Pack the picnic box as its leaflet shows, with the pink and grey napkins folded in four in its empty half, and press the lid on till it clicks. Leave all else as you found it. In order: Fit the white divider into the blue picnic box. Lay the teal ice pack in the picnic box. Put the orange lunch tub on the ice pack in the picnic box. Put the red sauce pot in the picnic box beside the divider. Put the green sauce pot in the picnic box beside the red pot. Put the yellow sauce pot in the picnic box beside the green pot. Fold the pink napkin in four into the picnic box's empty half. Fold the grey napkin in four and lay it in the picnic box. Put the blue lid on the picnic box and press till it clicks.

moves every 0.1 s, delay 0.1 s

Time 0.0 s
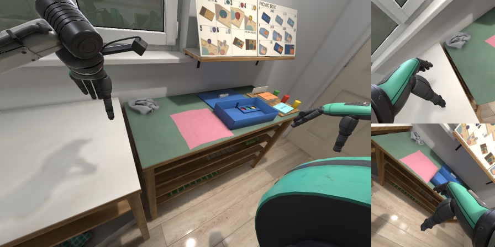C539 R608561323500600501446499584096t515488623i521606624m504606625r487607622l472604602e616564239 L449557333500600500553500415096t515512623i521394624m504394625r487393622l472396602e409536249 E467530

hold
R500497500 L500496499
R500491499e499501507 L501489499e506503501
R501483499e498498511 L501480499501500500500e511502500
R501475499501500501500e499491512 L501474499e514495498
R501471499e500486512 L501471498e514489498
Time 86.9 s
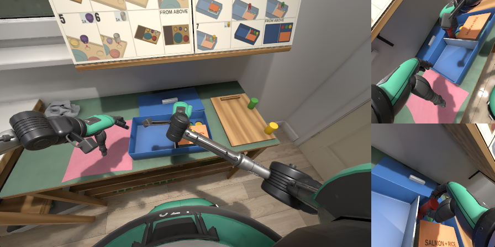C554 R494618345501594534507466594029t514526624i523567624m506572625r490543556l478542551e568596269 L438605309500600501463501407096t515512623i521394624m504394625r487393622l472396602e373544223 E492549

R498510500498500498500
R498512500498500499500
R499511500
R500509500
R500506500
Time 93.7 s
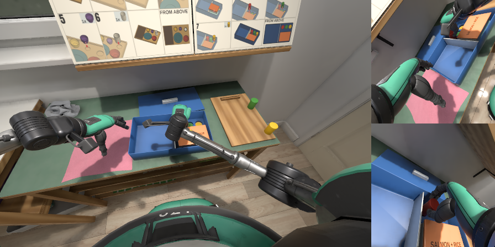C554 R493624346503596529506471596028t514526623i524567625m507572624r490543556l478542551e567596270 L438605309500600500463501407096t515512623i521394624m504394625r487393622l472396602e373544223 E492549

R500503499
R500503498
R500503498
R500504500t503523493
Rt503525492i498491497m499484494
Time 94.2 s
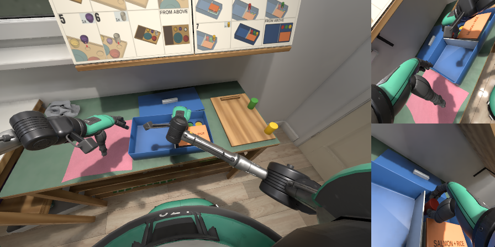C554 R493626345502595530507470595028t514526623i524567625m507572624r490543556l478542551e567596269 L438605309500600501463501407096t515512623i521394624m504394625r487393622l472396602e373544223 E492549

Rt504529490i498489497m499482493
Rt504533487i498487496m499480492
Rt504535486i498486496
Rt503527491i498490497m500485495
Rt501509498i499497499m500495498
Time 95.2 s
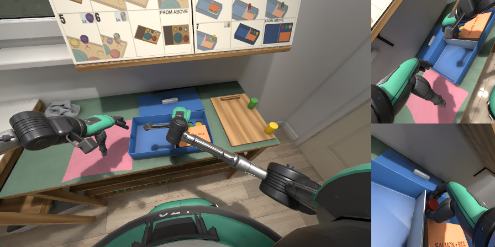C554 R493626345502595530507470595033t515522624i523569625m506571624r490543556l478542551e567596269 L438605309500600501463501407096t515512623i521394624m504394625r487393622l472396602e373544223 E492549

hold
R501501501m500505501
hold
Rt499500500m500506501
Rm500506501
hold
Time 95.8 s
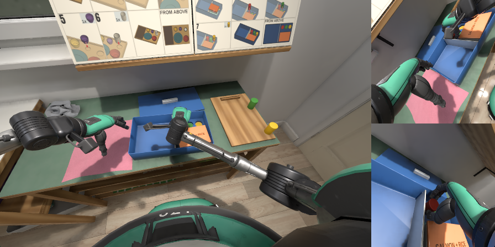C554 R493627345502595530507470595035t515522623i523570625m506572624r490543556l478542551e567596269 L438605309500600501463501407096t515512623i521394624m504394625r487393622l472396602e373544223 E492549

Rm500506502
R501498502m501507502
R503482502t499499501
R507466504t500494501i500504500m501510501r500499501l500499501
R522466508t500491501i500508501m500507500r500499502l500500503e517492507
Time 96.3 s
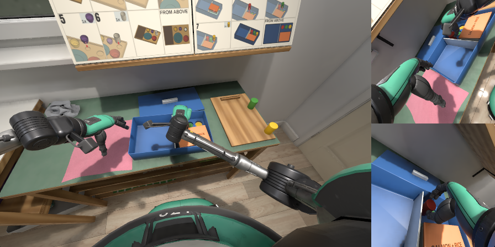C554 R494622345502595530507470595039t514521624i523571625m507579626r490543556l478542551e567596269 L438605309500600500463501407096t515512623i521394624m504394625r487393622l472396602e373544223 E492549

R539477511499500500500t501493500i500508500m499502499r500500505l500499504e531490504
R550486514498500500500i500505500m499498500r500499504l501497504e539489498
R553490515i500503500r500498507l501498505e540487495
R553491515499500500500m500498500r500499505e540484493
R553492515r500500504l500500502e538483492
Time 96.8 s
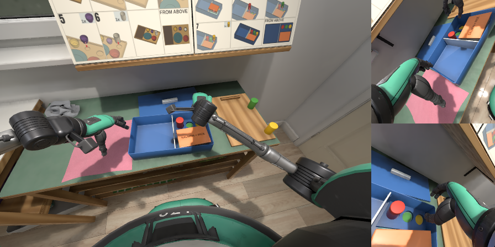C554 R516612352502596528507472596052t515513624i524580625m506581625r490540563l479539557e582591270 L438605309500600501463501407096t515512623i521394624m504394625r487393622l472396602e373544223 E492549

R553492515499501500500l500500502e537481491
R553492516499501501500
R553493516498500501500
R554495516
R554497516
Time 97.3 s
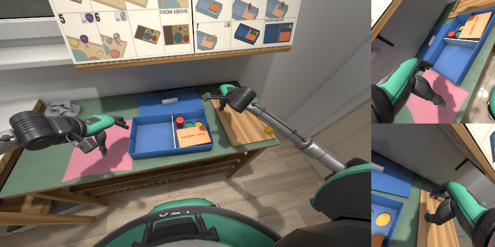C554 R544608360501597526507474596052t515513624i524580625m506580625r490541566l479539560e601580265 L438605309500600501463501407096t515512623i521394624m504394625r487393622l472396602e373544223 E492549

R553500517
R553503517e521476493
R552504518e518477494
R552505518e514480496
R552505518
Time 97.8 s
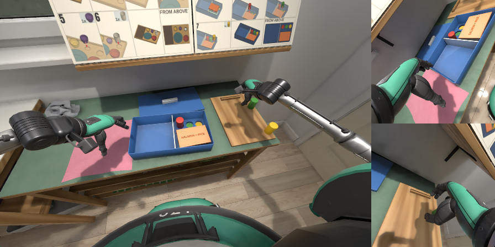C554 R572609369501597526507474596052t515513624i524580625m506580625r490541566l479539560e614568260 L438605309500600501463501407096t515512623i521394624m504394625r487393622l472396602e373544223 E492549

R553506518
R549504517
R531502510
R511501503
hold
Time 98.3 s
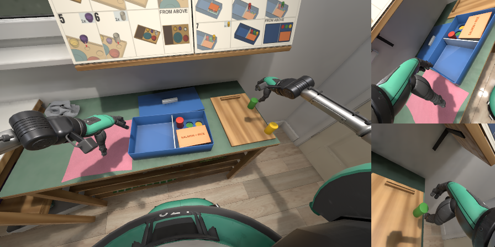C554 R594611377501597526507474596052t515513624i524580625m506580625r490541566l479539560e617561260 L438605309500600501463501407096t515512623i521394624m504394625r487393622l472396602e373544223 E492549

hold
hold
hold
hold
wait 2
R499512507
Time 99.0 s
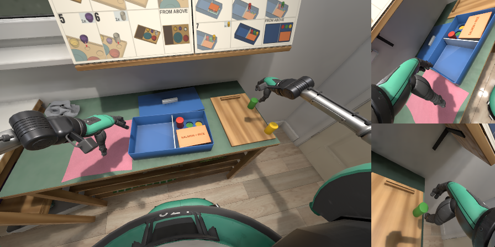C554 R594611377501597526507474596052t515513624i524580625m506580625r490541566l479539560e617561260 L438605309500600501463501407096t515512623i521394624m504394625r487393622l472396602e373544223 E492549

R498523513
R498524511
R499519505
R500517501
R499516499
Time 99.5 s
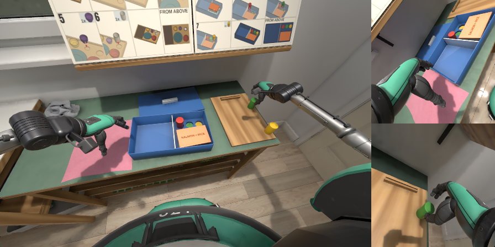C554 R593621381501597526507474596052t515513624i524580625m506580625r490541566l479539560e613568263 L438605309500600500463500407096t515512623i521394624m504394625r487393622l472396602e373544222 E492549

R500510499
hold
hold
Rt500503500i500497500m500498500
Rt500508500i500492500m500492500
Rt500512500i500488500m500488500
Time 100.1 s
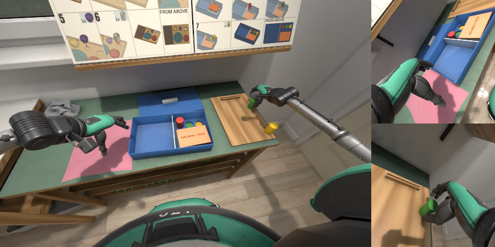C554 R593624381501597526507474596051t515514624i524580625m506580625r490541566l479539560e611570263 L438605309500600500463501407096t515512623i521394624m504394625r487393622l472396602e373544223 E492549

Rt500511500i500488500m500488500
Rt500509500i500495500m500495500
Rt500499500i500499500m500499500
Rt501514496i499494498m500492497r500500499l500500499
Rt503529491i498486496m500485494r500500497l501500497
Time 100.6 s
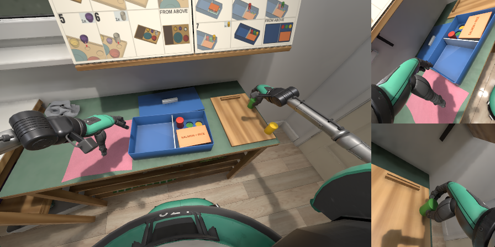C554 R593624381501597526507474596032t515522625i524569626m506571626r490541566l479539560e611570263 L438605309500600501463501407096t515512623i521394624m504394625r487393622l472396602e373544223 E492549

Rt504539484i498481494m499480492
Rm499480492r500500497l501500497
Rt504539484i497480494m499479492r500500497l501500498
Rm500478491l500500498
Rt502531489i497484495m500481493r499500497l500500498
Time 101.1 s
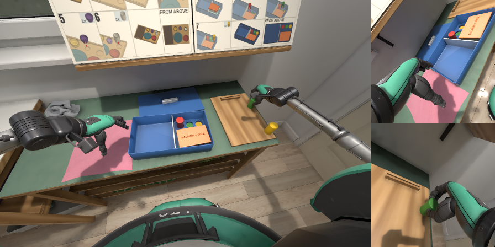C554 R593624381501597526507474596028t516525624i524566625m506570625r491541562l479539556e611570263 L438605309500600500463501407096t515512623i521394624m504394625r487393622l472396602e373544223 E492549

R500500500t502526492i498488496m500485495l500500498
Rt501524492i498489496m500486495r500501497l500501498
R500497500t501521494i499490497m500487496l500501498
R498482500r500501498l500501498
R495464499t502525493i498489497m500486495r499501498
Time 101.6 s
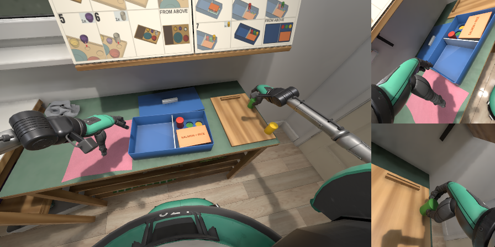C554 R593624381501597526507474596029t515524624i524566625m506570625r490541558l479540553e611570263 L438605309500600500463501407096t515512623i521394624m504394625r487393622l472396602e373544223 E492549

R488457497t502528491i497487496m500484494l500501499
R480461493t502530490r500502499
R468473487501500500500t502528490e504494498
R457486482t503532488i498485495m499483493e500502497
R451495480501500500500t503535486i498483494m499481492
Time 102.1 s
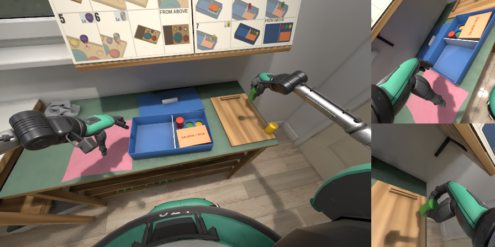C554 R584606378502596527507473596028t515524624i524566625m506569626r490543556l478541551e615564263 L438605309500600501463501407096t515512623i521394624m504394625r487393622l472396602e373544223 E492549

R450498479501500500500t504539484i497481494m499479491
R450499479502500500500t504538484
R450499479t504537484i497483494
R450499479501500501500t503535486i497484494m500480492
R450499479501500501500t503532488i497485495m501482493
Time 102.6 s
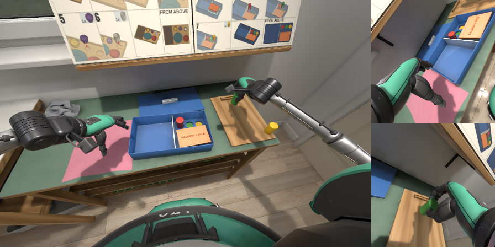C554 R558605367502596529508471595027t515525624i524565625m505569626r490543556l478541551e610573262 L438605309500600500463500407096t515512623i521394624m504394625r487393622l472396602e373544223 E492549

R450499479502499500500t502529489i497486495m501483493e478520507
R449499479t502528491i498487496m500484494e476519508
R450499478501500500500t502527491i498488496e472520508
R450499479501500500500t502526491m500485494e469520508
R450501479502500500500t502526492e466520507
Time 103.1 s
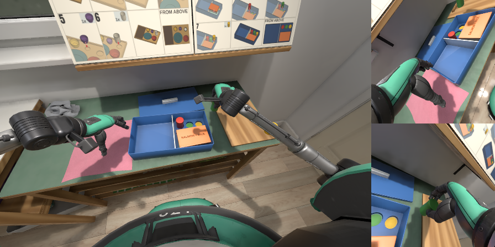C554 R532605356501595532507468594028t515524624i524565625m505569626r490543556l478541551e597584266 L438605309500600501463501407096t515512623i521394624m504394625r487393622l472396602e373544223 E492549

R450503481t502529490i498487496m500483494e465518506
R455513486t503534488i497485495m499481493e467515504
R463523492t503535487e472512501
R478531496i497484495m500481492e485509496
R492531499t503531489i498486495m501483493e496506493
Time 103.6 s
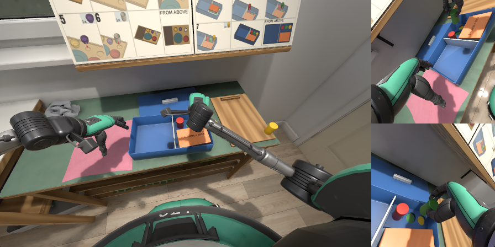C554 R508610348501594534508466594028t515524624i524565625m505569626r490543556l478541551e580593269 L438606309500600501463501407096t515512623i521394624m504394625r487393622l472396602e373544223 E492549

R500520500t503534487i498484495m501481492e502503495
hold
Rt502527491i498488496m499485494l500501499
R500500500500500501500t502523493i498490497m499486495
R500500500
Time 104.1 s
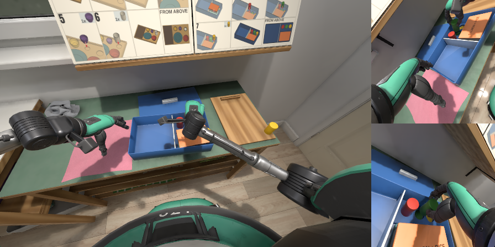C554 R506618347501594534508466594028t515524624i524565625m507569626r490543556l478542551e578594267 L438605309500600500463501407096t515512623i521394624m504394625r487393622l472396602e373544223 E492549

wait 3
Rt502526492
R500499500
Rt502527491i497489496m500485494
hold
hold
R499504500498500499500t503528491i498488496
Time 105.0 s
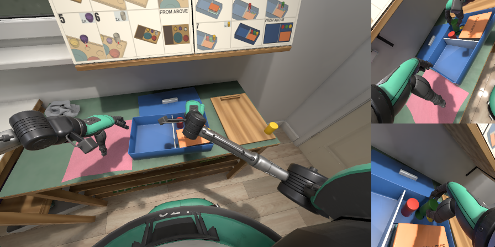C554 R506618347500594534508466594028t515524624i524565625m506569625r490543556l478542550e579594267 L438605309500600500463501407096t515512623i521394624m504394625r487393622l472396602e373544223 E492549

R498509501496499498500
R498511501m500484494
R500511500
R500509500499500500500
R501506500
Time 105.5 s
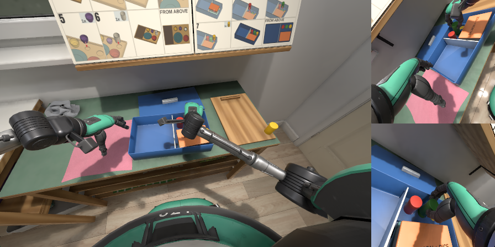C554 R505623347502595530506470595028t516524624i524565625m506569625r490543556l478542550e577594267 L438605309500600500463501407096t515512623i521394624m504394625r487393622l472396602e373544223 E492549

R500503499
R500503497
R500503498
R500503500
hold
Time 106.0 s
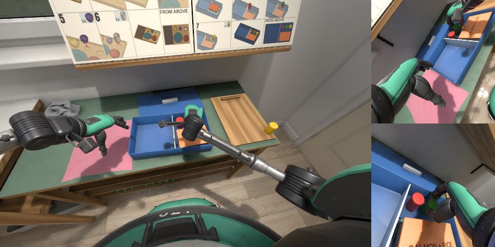C554 R505625347502596530507470595028t516524624i524565625m506569625r490543556l478542550e577595266 L438605309500600500463501407096t515512623i521394624m504394625r487393622l472396602e373544223 E492549

hold
hold
Rt501515496i499494498m500492497
Rt500499500i500499500m500499500
Ri500501500m500501500
Rt500499500i500502500m500502500
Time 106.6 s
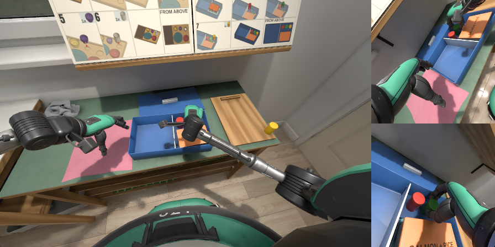C554 R505626347502596530507470595031t516522624i524566625m506570626r490543556l478542550e577595266 L438605309500600500463501407096t515512623i521394624m504394625r487393622l472396602e373544223 E492549

Rt500499500i500503500m500503500
Rt500498500i500503500m500503500
Rt500497500i500503500m500504500
Rm500505500
Rm500505500
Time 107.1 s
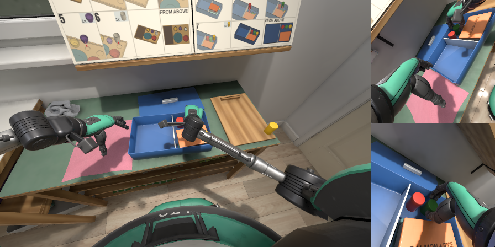C554 R505626347502595530507470595036t516520624i524570625m506572625r490543556l478542550e577595266 L438605309500600501463501407096t515512623i521394624m504394625r487393622l472396602e373544223 E492549

Rt500498499
hold
Rm500503501
Rt500498500
hold
Rm501502501
R501491500
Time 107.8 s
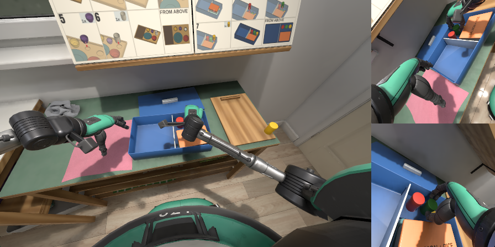C554 R505625347502595530507470595040t516518623i524571625m506575625r490543556l478542550e577595266 L438605309500600501463501407096t515512623i521394624m504394625r487393622l472396602e373544223 E492549

R503475500t500498501
R513467499t499494501i500508501m500506500r500498504l500500503
R530472496i500509500m500504499r500499503l500499504e527489499
R543482494499500500500t500497500r500498507l501497506e539485492
R549487494498501500500r500499504l501499503e543482486
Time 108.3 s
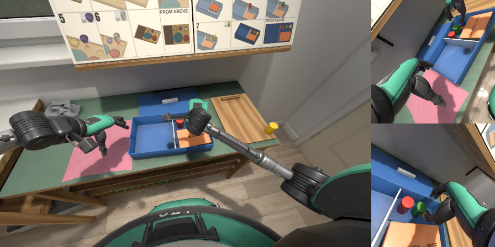C554 R512615346502595530507470595050t515513624i524577626m507580626r490542558l478542553e583592266 L438605309500600500463501407096t515512623i521394624m504394625r487393622l472396602e373544223 E492549

R551490494t500501500r500500504l501498504e544478483
R551491494498500500500r500500502
R551492494r500500502l500499503
R551491494r500500502
R551493493499500500500r500500502
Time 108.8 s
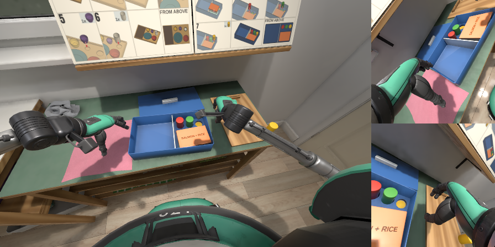C554 R538609343502596527507473596052t515513624i524580625m507580625r490541564l479539559e606579258 L438605309500600500463501407096t515512623i521394624m504394625r487393622l472396602e373544223 E492549

R552495493r500499501e540438483
R546498495499501500500e534433489
R536499496e522436498
R529501497e513430510
R524501497e504420522
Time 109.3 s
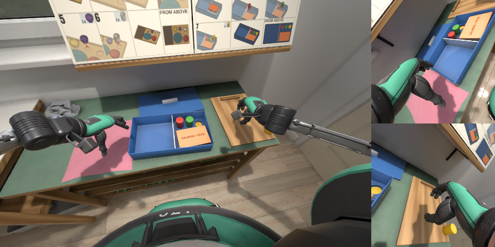C554 R562607340501597526507474596052t515513624i524580625m507580625r490540566l478539559e625549250 L438605309500600501463501407096t515512623i521394624m504394625r487393622l472396602e373544223 E492549

R529502497500499499500e493419523
R540504496
R550503495
R554503494
R553504493
